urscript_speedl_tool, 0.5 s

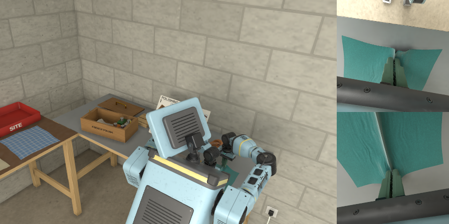R 422 1108 1357, 0 100 0, -78 0 62, 2. L 292 1109 1196, 1 100 0, -78 0 62, 2. Base. Camera 1137, 3 48 88, 100 -6 0

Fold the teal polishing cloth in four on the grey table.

speedl(in_tool([0.000, 0.027, -0.091, 0.00, 0.00, 0.00]), a=5) # right
rq_move(243) # right
speedl(in_tool([0.000, 0.031, -0.088, 0.00, 0.00, 0.00]), a=5) # left
rq_move(245) # left
set_base([0.000, 0.000, 0.000])
